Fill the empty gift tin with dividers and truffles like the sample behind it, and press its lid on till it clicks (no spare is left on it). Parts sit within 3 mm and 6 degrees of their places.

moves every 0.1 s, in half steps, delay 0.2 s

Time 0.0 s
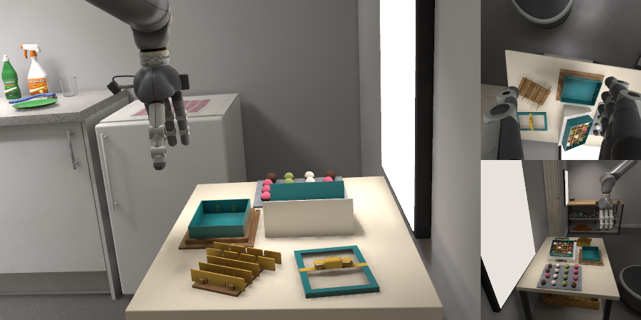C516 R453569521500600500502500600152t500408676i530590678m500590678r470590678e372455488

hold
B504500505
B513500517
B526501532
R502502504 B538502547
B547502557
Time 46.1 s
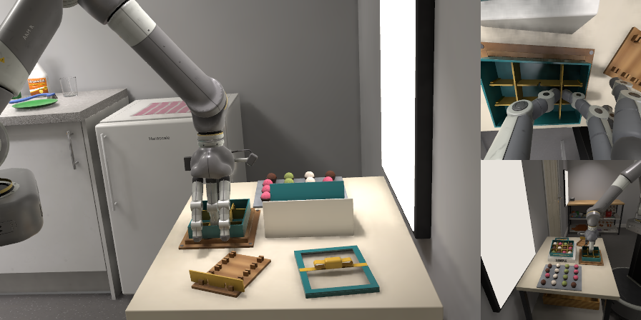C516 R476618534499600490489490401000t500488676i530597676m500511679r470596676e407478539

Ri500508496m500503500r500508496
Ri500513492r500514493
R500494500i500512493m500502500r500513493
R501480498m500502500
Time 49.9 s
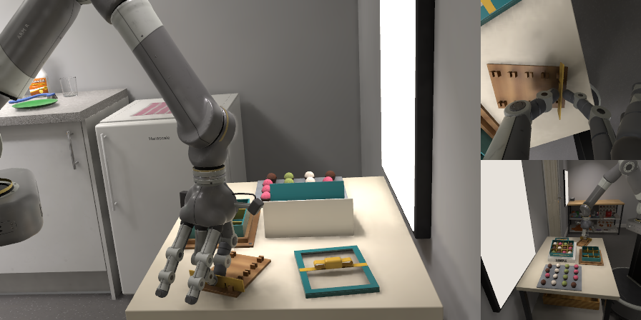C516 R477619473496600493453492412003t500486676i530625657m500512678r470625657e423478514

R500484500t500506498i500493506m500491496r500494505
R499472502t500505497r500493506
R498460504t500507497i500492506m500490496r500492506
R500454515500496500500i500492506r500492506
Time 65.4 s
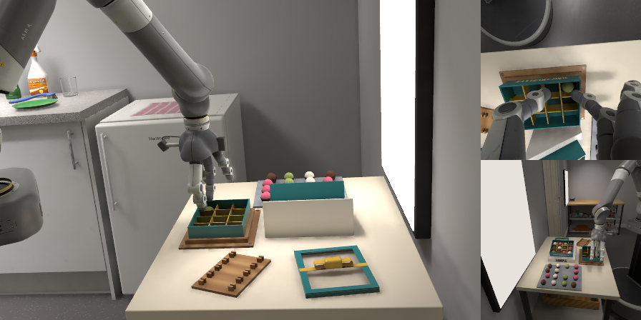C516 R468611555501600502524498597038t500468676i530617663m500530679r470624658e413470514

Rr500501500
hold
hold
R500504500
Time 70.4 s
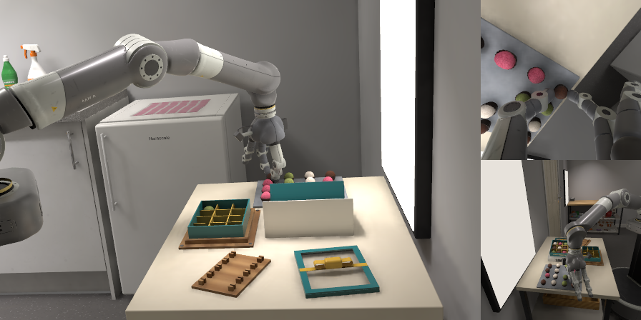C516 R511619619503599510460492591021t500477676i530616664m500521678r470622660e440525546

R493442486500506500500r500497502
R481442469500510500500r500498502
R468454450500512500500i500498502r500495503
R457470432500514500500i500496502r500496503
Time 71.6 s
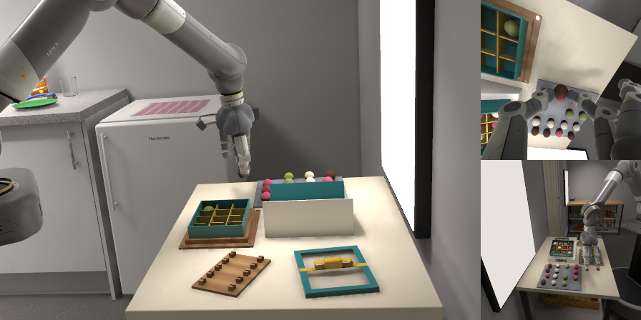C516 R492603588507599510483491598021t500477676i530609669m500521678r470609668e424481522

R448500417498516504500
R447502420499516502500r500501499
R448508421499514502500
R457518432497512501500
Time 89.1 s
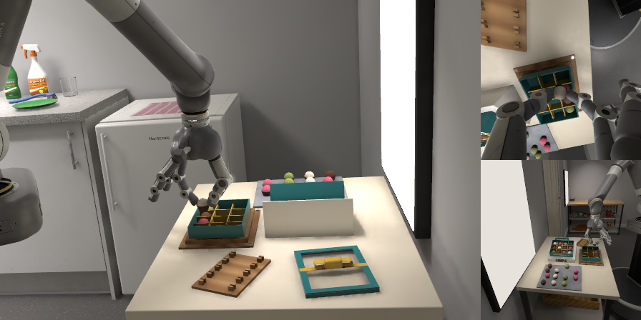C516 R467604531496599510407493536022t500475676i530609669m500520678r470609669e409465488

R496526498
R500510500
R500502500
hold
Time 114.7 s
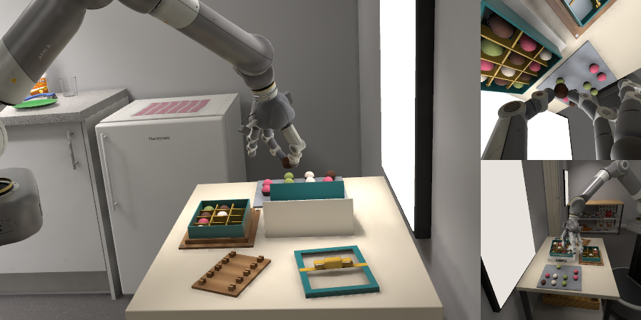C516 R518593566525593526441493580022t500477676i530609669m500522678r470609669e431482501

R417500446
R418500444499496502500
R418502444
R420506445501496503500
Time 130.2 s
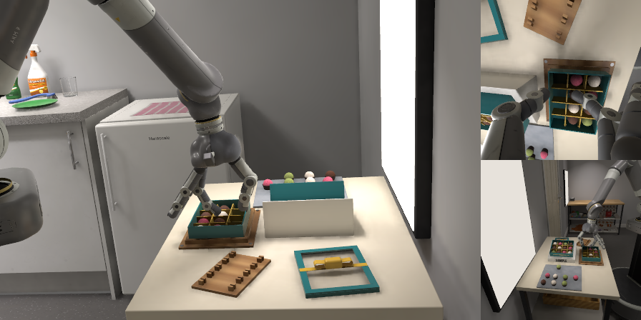C516 R484608533513599499402513515040t500467676i530624657m500530678r470622659e416470495

R535498591507528503500
R538498590509530504500
R543500588510534502500
R549502584511534501500
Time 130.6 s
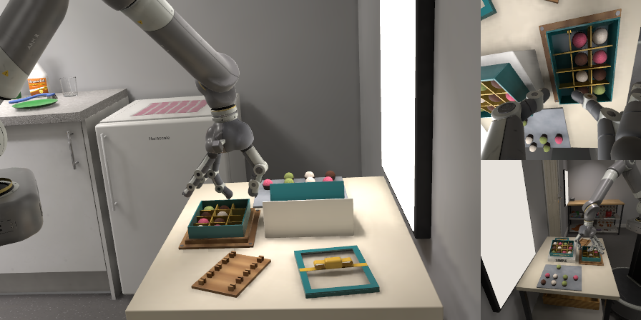C516 R490606552510600501406509533040t500467676i530624657m500530678r470622659e424475503

R553500582511534501500
R560500576511534501500
R567500570511534501500
R570500568512534499500
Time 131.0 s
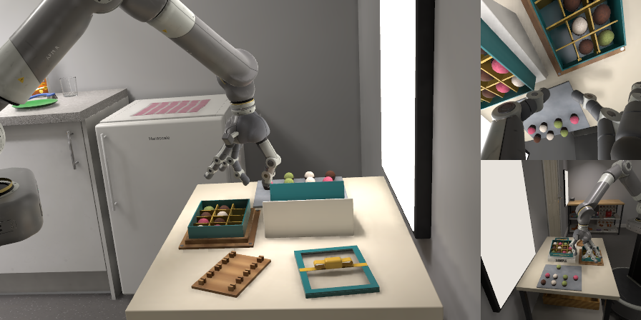C516 R499606570508600505416504555040t500467676i530624657m500530678r470622659e432485513

R574500563511534496500
R576500559511532496500
R578504556510528498500
R578510551510526498500
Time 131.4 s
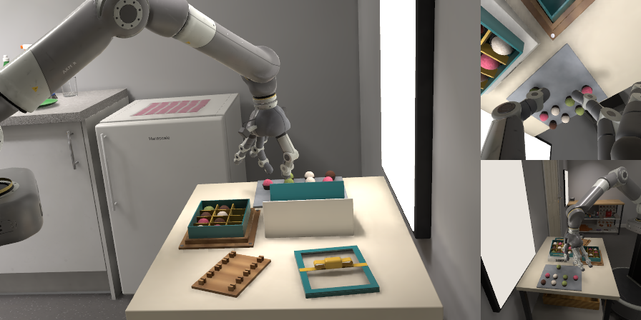C516 R516606588510599511437498578040t500467676i530624657m500530678r470622659e439498523

R568520544507522494500
R552526535504516495500
R534524522503510497500
R520518509
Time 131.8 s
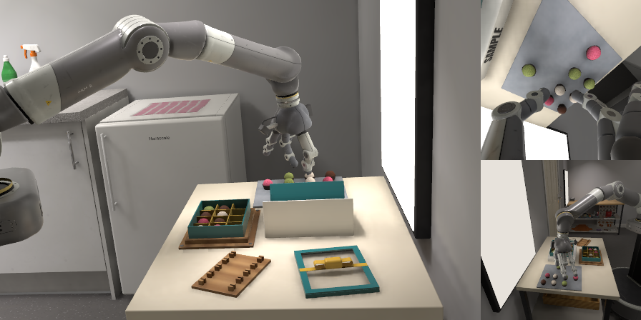C516 R531608598513598514453493588040t500467676i530624657m500530678r470622659e445517533

R509508504
R501502503501500498500
R500500500
hold
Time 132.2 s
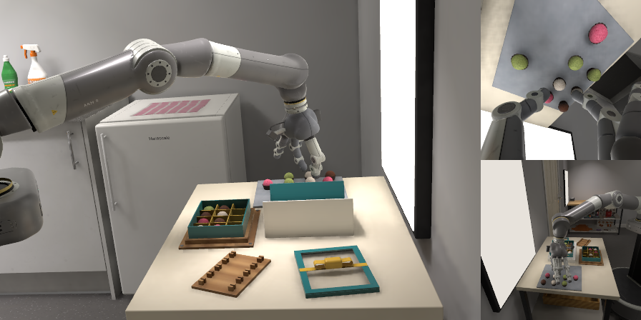C516 R537612603515598515458493591040t500467676i530624657m500530678r470622659e447528537

hold
hold
R500512500t500505500m500496500r500502498
R501526498501500498500t500506500m500495500
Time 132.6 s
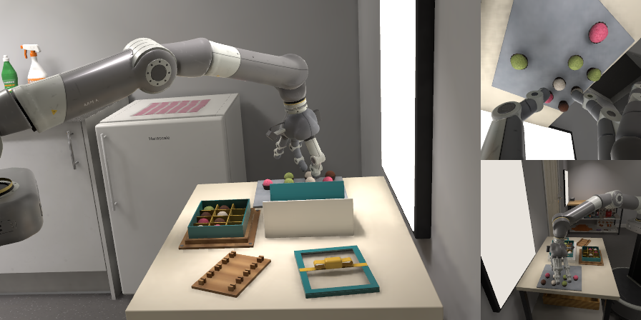C516 R537613603516598515458493591040t500467676i530624657m500530678r470622659e447527537

R501532498t500506500m500495500
R501526498t500506500m500495500r500503497
R500516500t500506500m500495500
R500508500t500506500m500495500
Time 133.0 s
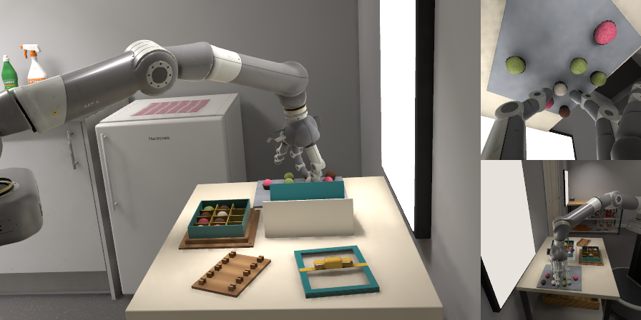C516 R537618603516597515458493591030t500473676i530624657m500526678r470621660e447528536

Rt500506500m500495500
Rt500502499m500497499
Rt500503498i500497503m500494497r500500499
R500500500i500494505r500498502
R500488500t500505498i500493506m500493498r500497502
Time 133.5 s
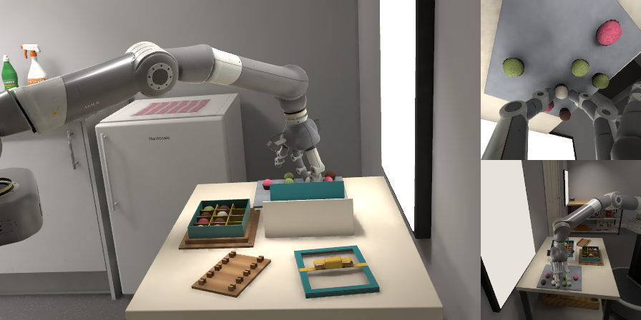C516 R538619602516597516458493591022t500477677i530624657m500523679r470621661e447529536

R498472499500502500500i500494505r500499501
R494454493500506500500t500505499i500494504r500499500
R486442487500508500500
R471444473500512500500
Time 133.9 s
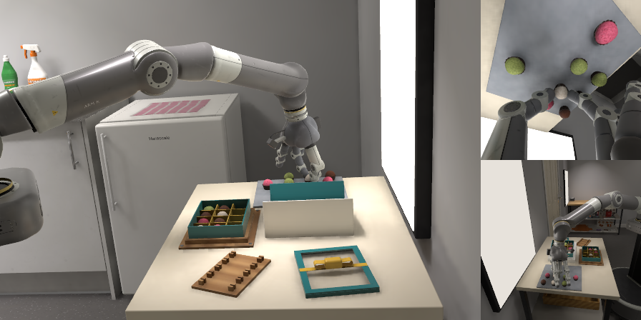C516 R537618603516597516458493591021t500477676i530619662m500522678r470615665e447527536

R457454460499514502500i500494504r500495503
R445470448499516502500r500493505
R435486441499520502500
R428494436499522502500
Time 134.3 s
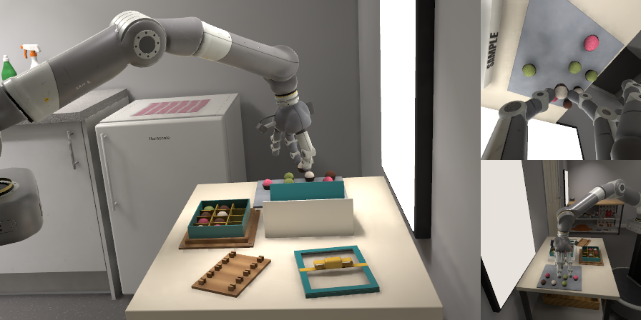C516 R531605597518597514467492594021t500477676i530613666m500522678r470614665e443510531

R425498432499522502500
R422500431499522502500
R422500431499522502500
R422502431499522502500
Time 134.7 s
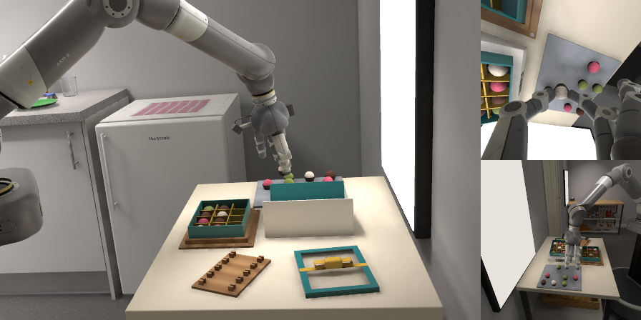C516 R516603583520597511483492598021t500478676i530608669m500522678r470608670e432489523

R422504431499522502500
R430508437499518502500
R437514445498514504500
R454526457498512504500
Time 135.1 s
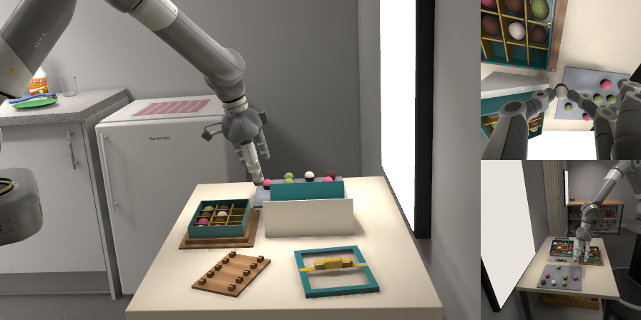C516 R501603569522597509498491600021t500478676i530608669m500522678r470608670e420476517

R471532473497508501500
R485530489
R495522497
R499512497
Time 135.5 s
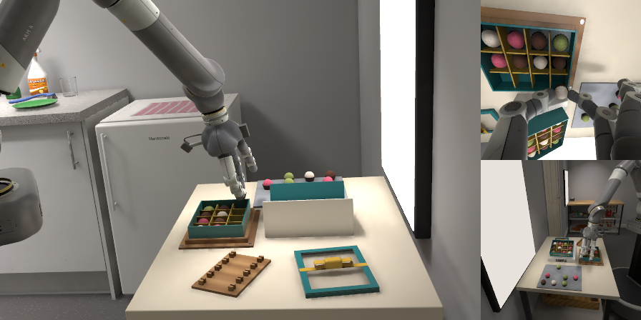C516 R488608557522597506509492599021t500478676i530608669m500522678r470608670e414471515

hold
hold
hold
hold
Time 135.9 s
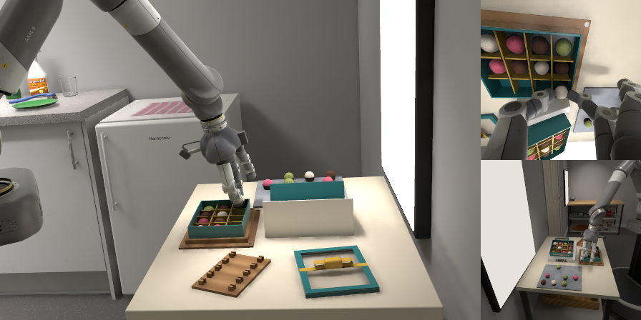C516 R488612557522598505509493599021t500478676i530608669m500522678r470608670e415472516

R500498496t500503499m500495499
R500498491t500501500m500499500
Rt500499500m500501500
Rt500497500m500502500
Rm500502500
Rt500497500i500505496m500501500r500505496
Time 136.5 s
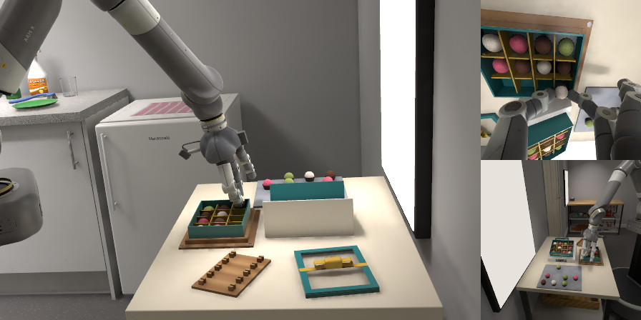C516 R488611556522598505509493599022t500477676i530608669m500523679r470608670e415472515

Ri500511492r500511492
Ri500513491r500513491
R499500497t500496500i500510493m500503500r500511492
R500498491497500507500t500493500i500506495m500506500r500506495
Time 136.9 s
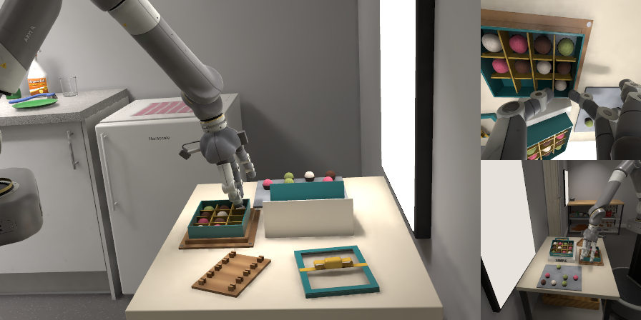C516 R488611556522598505509493599027t500474676i530612666m500524678r470612666e415472515

R503498484492500516500i500503497r500503497
R506502477489500524500i500502498
R505504474488500525500i500504496r500504496
R502504481491500520500
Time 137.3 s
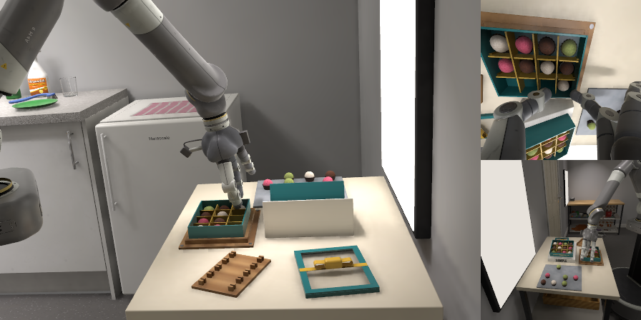C516 R488611554516599502509496599037t500469676i530621660m500529679r470622660e417473515

R501502487493500515500
R501500494i500505496
hold
Ri500503497
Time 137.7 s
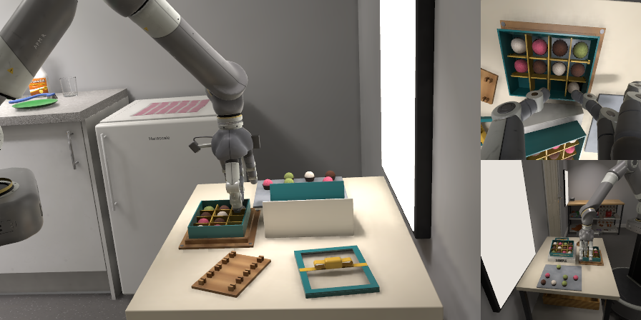C516 R488612549500600495509505599040t500467676i530621660m500530679r470621660e424478514

hold
hold
R500504500
R501510498
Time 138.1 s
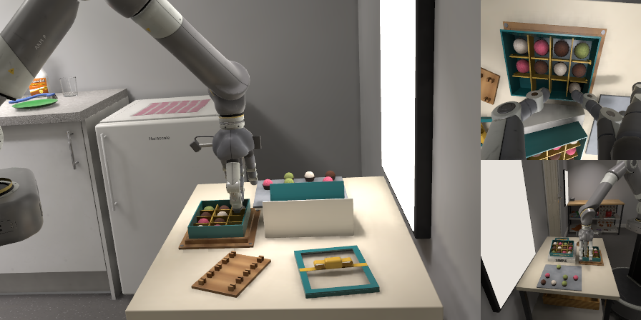C516 R488612549500600495509505599040t500467676i530625657m500530679r470621660e424478514

R501510498
R500506500
R497504505m500501500
R496502509
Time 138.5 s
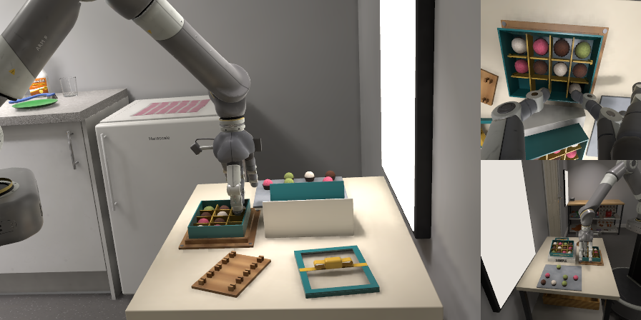C516 R488613549500600495509505599039t500467676i530625657m500530678r470621660e425479515

R497502507m500502500
R498500504
R500492500m500503500
R502482501
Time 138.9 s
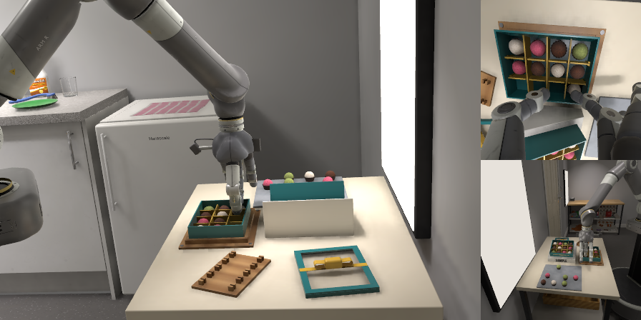C516 R488614550500600495509505599039t500467676i530625657m500529678r470621660e425479515

R503478508m500501500
R508480521m500499500
R514480542502500501500
R521480558504500500500
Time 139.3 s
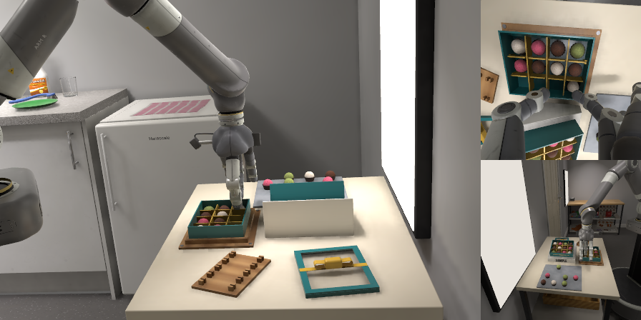C516 R488610551500600495509505599041t500467676i530625657m500532678r470621660e423478515

R526486572504500500500
R530494582504500500500
R532498588507500499500
R530498587507500499500
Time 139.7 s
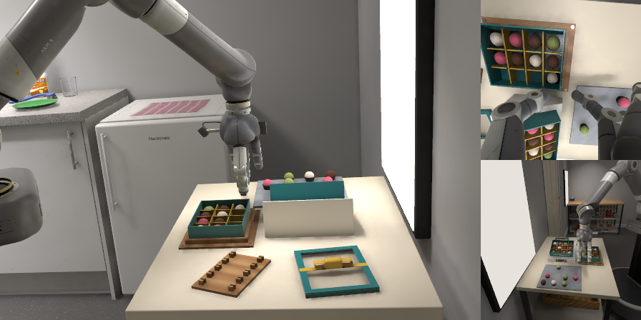C516 R493606565500600498509502600040t500467676i530625657m500531678r470621660e425481519

R531500585507500499500
R533502586508500497500
R533506586508500497500
R530510582507500499500
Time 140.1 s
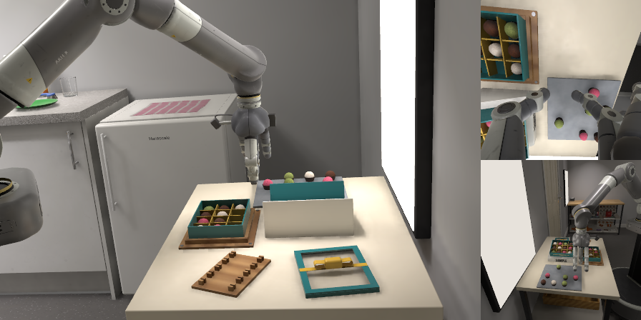C516 R500606585500600502509498600040t500467676i530625657m500531678r470621660e431491528

R525518569507500499500
R520524553
R512522532
R506518516503500499500
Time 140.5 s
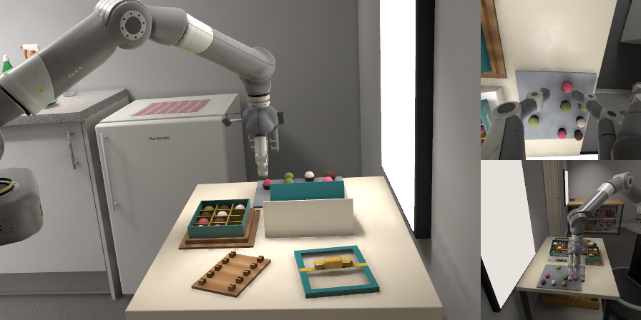C516 R506609602500600507509493599040t500467676i530625657m500531678r470621660e436503536

R502508505
hold
R500500500
hold
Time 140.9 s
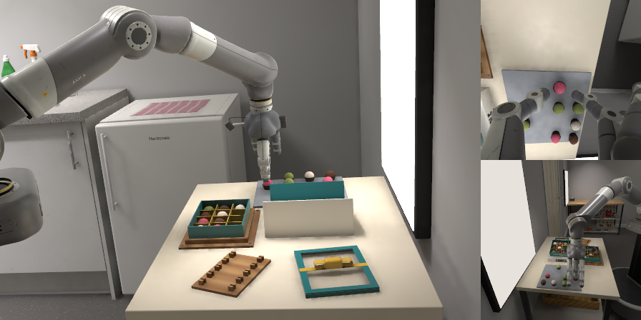C516 R507612606500600508509492599040t500467676i530625657m500530678r470621660e437509539

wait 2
R500512500t500505499m500497500r500504497
R503526499t500506499m500496500
R503532499t500506500m500496501
R502526501t500505500m500496500
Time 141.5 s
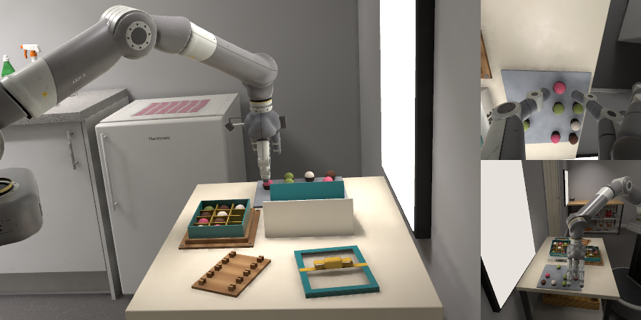C516 R507613606501600508509492599039t500468676i530625657m500530678r470622660e438509539

R500516500t500504500m500495500
R500508500t500505500m500495500
Rt500505500m500495500
Rt500501500m500495500
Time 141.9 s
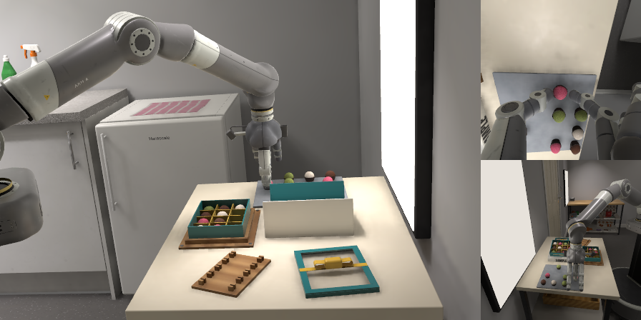C516 R508619606500600508509492599028t500474676i530625657m500525678r470624657e439512540

Rt500502499i500498502m500496498r500499501
R500498500i500493506m500495498r500494505
R500488500t500505499i500493506m500494498r500493506
R501474498i500492506r500493506
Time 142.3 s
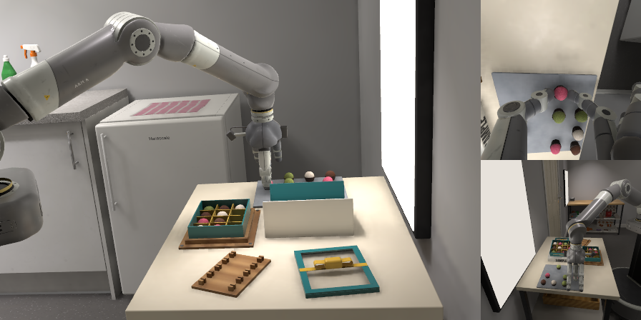C516 R508619606501600508509492599023t500476676i530624657m500522678r470624657e439512540

R497456492i500492506r500492506
R494444484i500492505r500494504
R486444463i500493505
R480454442r500496503
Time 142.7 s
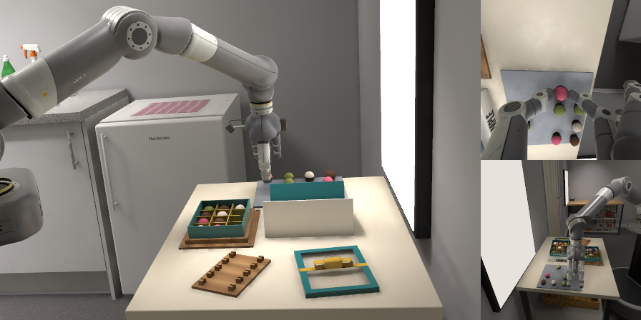C516 R508612605501600508509492599022t500477676i530614665m500522678r470615665e438509539

R474470424r500496503
R468484412
R466494407
R467498405499502502500
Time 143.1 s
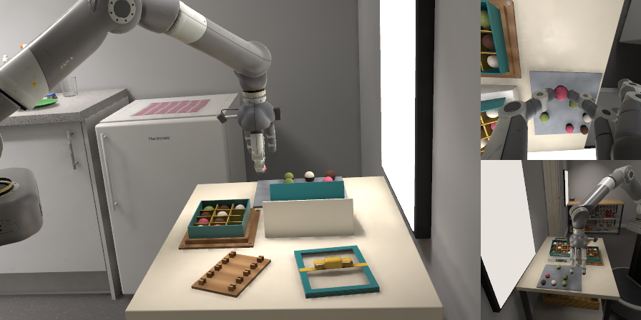C516 R503604591501600508509492599022t500477676i530609669m500522678r470610669e433495530

R466500407
R466500407
R466502407
R469506411
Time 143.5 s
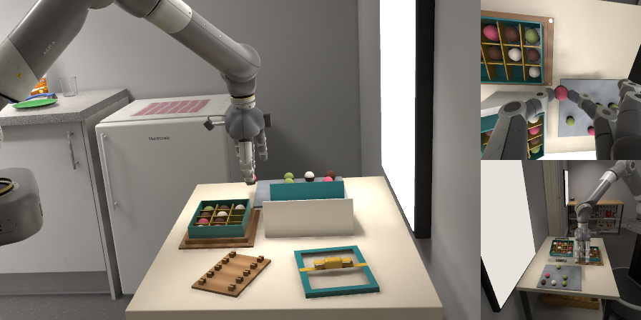C516 R495603569501600509510491599022t500477676i530609669m500522678r470609669e427482517

R474518424
R479530440
R487538461
R494538480498502499500
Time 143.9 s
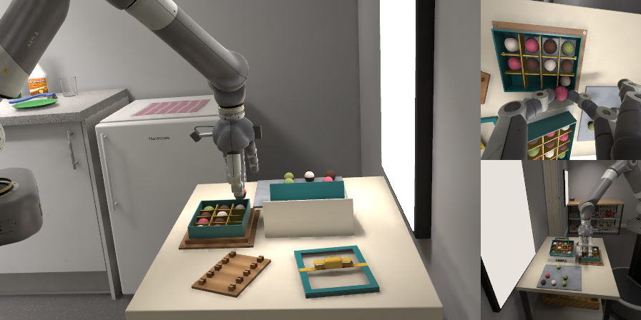C516 R489606551501600508510491599022t500477676i530609669m500522678r470609669e422475508

R497530492
R498520499
hold
hold
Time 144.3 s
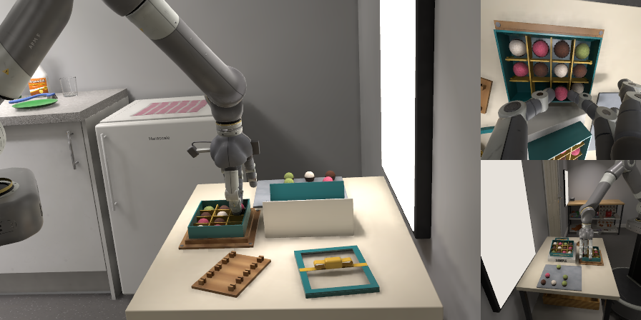C516 R487614547501600508511492599022t500477676i530609669m500522678r470609669e424476506

hold
hold
R500500500
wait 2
R497498497t500502499m500497499
R496498494t500499500m500499500
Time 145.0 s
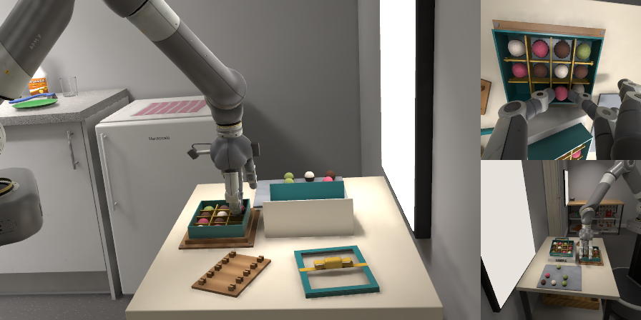C516 R487614547501600508511492599022t500477676i530609669m500522678r470609669e424477507

Rt500498500m500502500
Rt500498500m500503500
Rt500498500
Ri500507495m500501500r500507495
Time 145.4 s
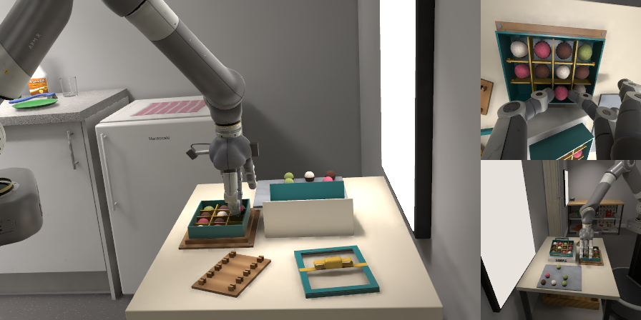C516 R487614546501600508511492599024t500475676i530609669m500523678r470609669e424476506

Ri500511492r500511492
Ri500513491r500512490
R501498498t500496500i500509493m500503500r500509492
R498494495496500500500t500494500i500506495m500506500r500506495
